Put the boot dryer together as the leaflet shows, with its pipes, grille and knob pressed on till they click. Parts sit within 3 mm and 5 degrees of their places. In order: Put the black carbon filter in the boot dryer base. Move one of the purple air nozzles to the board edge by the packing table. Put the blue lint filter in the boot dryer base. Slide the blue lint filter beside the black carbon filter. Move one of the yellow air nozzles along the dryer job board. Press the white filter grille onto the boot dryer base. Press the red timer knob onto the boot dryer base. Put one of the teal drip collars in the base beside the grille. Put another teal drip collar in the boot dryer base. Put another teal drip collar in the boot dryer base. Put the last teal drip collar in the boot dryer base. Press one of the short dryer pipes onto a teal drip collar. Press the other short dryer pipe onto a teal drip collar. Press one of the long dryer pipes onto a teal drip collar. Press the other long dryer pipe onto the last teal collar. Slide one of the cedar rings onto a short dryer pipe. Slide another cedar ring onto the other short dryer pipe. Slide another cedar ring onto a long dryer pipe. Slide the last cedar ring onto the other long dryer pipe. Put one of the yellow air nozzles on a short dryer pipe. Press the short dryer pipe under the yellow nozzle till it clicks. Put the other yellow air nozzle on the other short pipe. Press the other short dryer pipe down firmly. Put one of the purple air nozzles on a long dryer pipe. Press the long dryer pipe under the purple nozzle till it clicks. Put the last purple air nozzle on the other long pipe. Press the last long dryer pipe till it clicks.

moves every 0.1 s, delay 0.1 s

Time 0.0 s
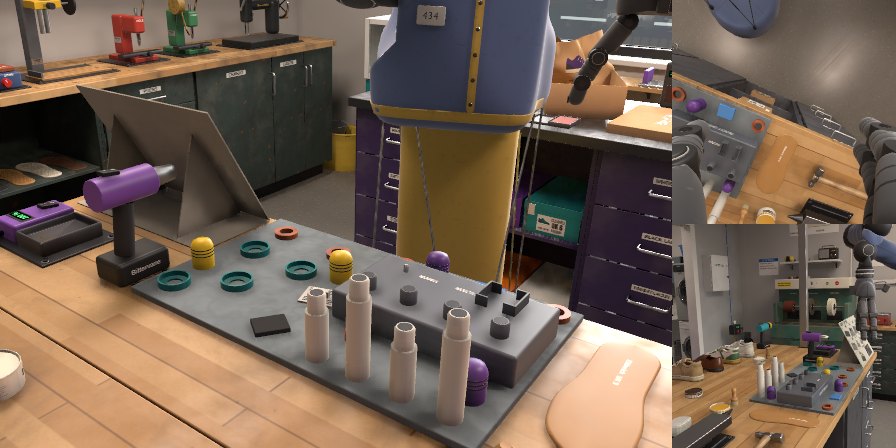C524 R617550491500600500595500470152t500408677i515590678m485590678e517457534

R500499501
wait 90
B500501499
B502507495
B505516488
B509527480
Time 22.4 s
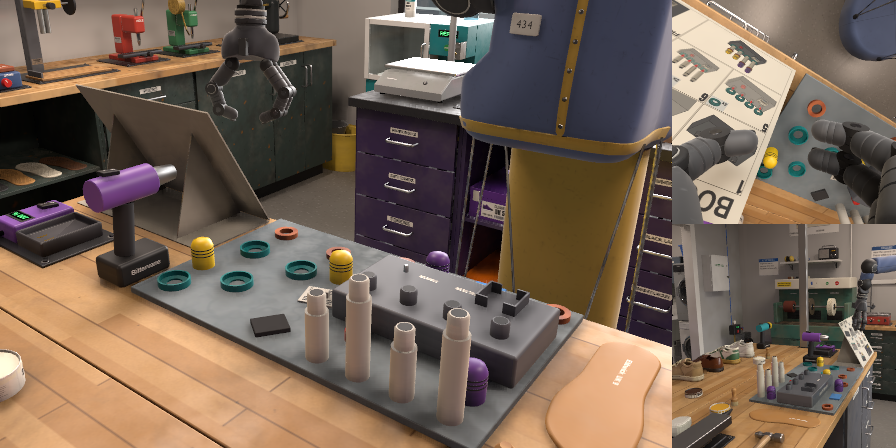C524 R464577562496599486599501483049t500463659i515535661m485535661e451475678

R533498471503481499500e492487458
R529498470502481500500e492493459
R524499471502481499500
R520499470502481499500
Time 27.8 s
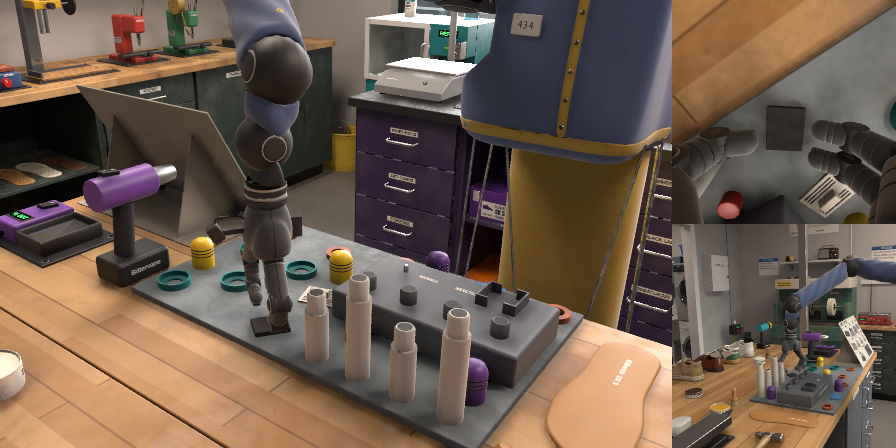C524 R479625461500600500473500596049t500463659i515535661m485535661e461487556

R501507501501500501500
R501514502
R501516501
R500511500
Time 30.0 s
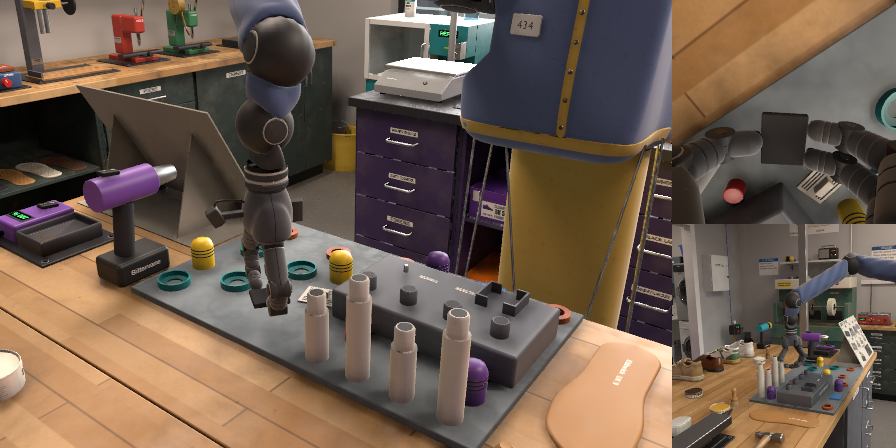C524 R479619461499600501473499596040t500468658i515531660m485531660e461482558

R533460497502510500500e512481491
R544474497503513500500
R552488497504515500500
R554497497504517500500
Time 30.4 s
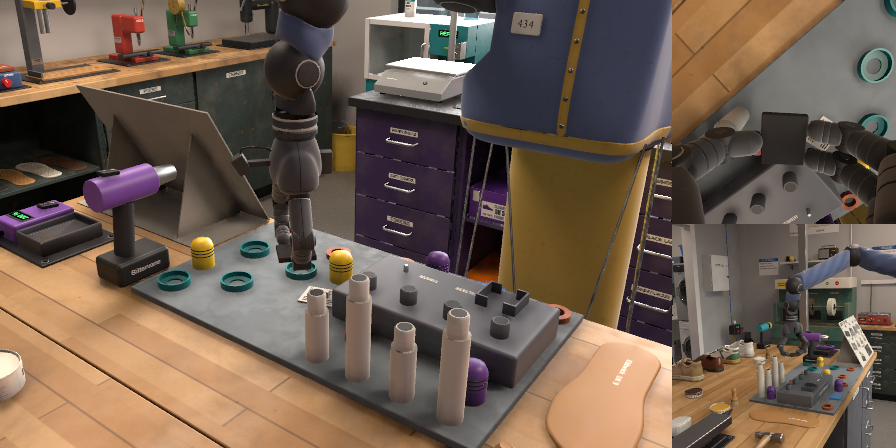C524 R492599461499600503486497599040t500468658i515531660m485531660e465473556

R554503498504517500500
R553504498503516500500e517508475
R554504498503516499500e524495474
R555504498503517499500e524498474
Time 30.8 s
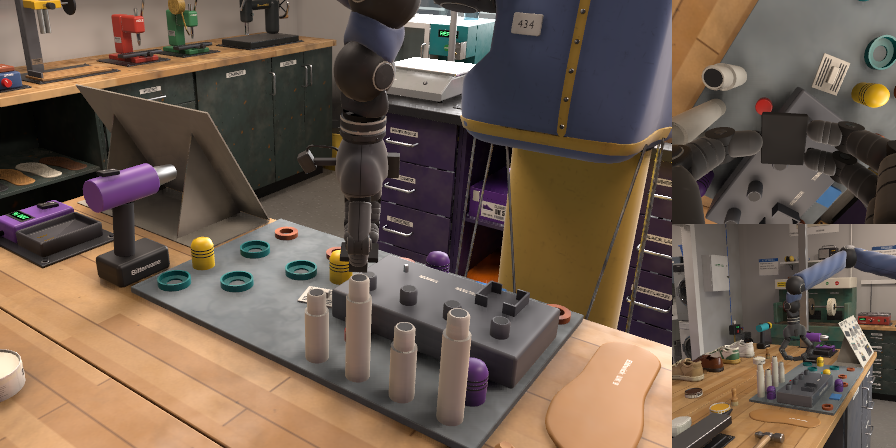C524 R514600460500600508512492599040t500468658i515531660m485531660e472475546

R555503497503517499500e519508476
R554504497503517499500
R553505498503517498500
R554506498502516498500
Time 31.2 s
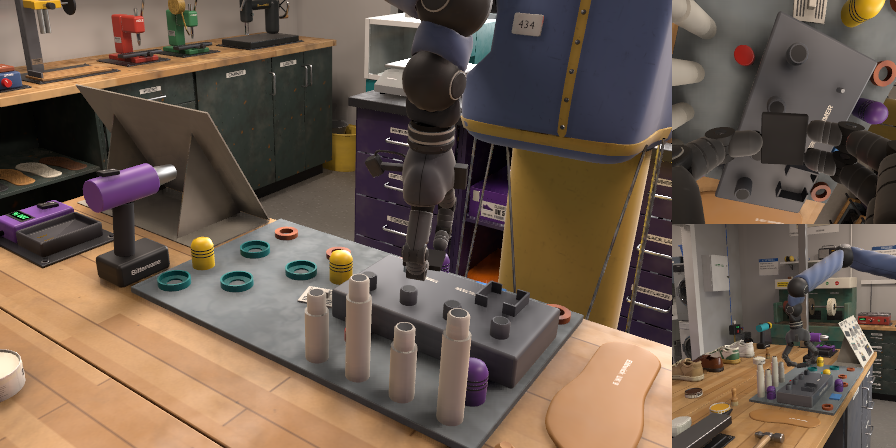C524 R535602459503599512533488594040t500468658i515531660m485531660e481476535

R552506498502516498500
R548509499502515498500
R534516499502510499500
R518519499501505499500
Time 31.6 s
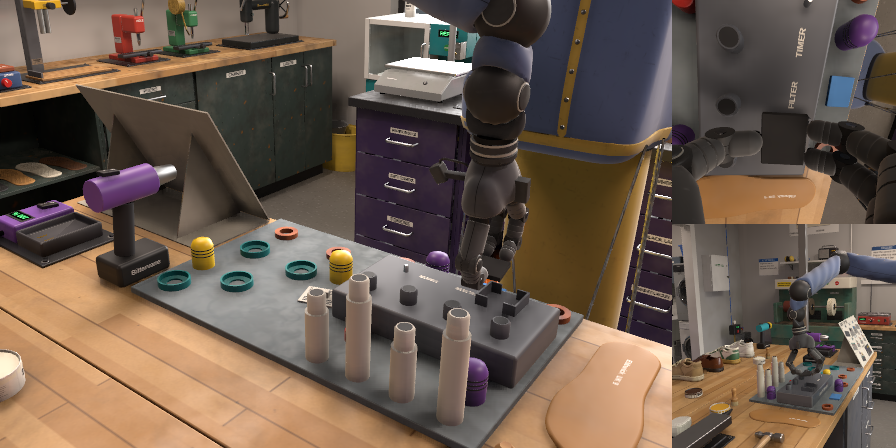C524 R557605457509599514555484582040t500468658i515531660m485531660e487485526

R507513500e502509496
Re499503500
hold
hold
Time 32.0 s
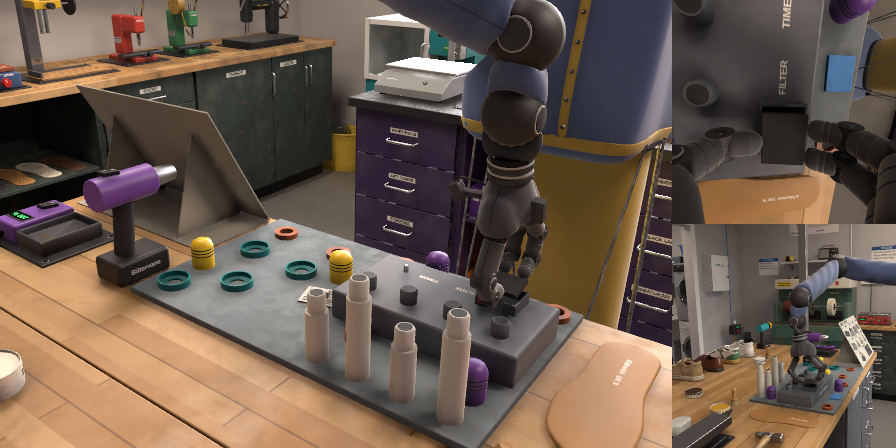C524 R564611457511598514561482577040t500468658i515531660m485531660e489489524

R502501501
R501504501
R501506501499499500500
R501506501
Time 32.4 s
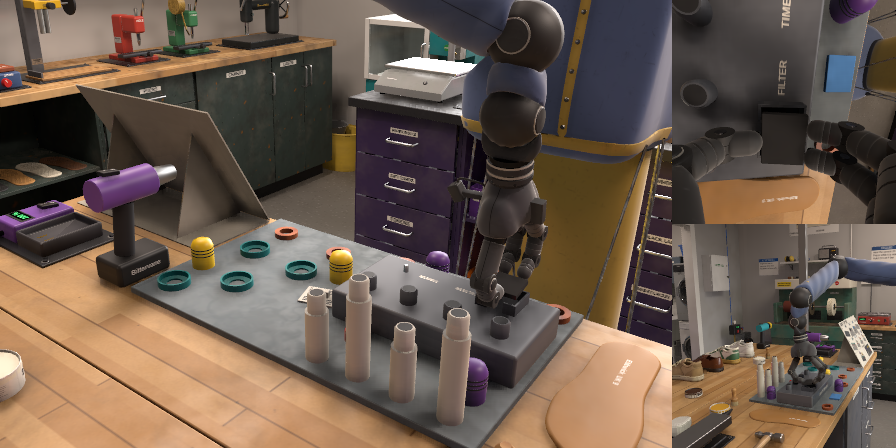C524 R564612458511598514561482578040t500468658i515531660m485531660e489490524

R501506501500500500500
R501505500
R502503500
hold
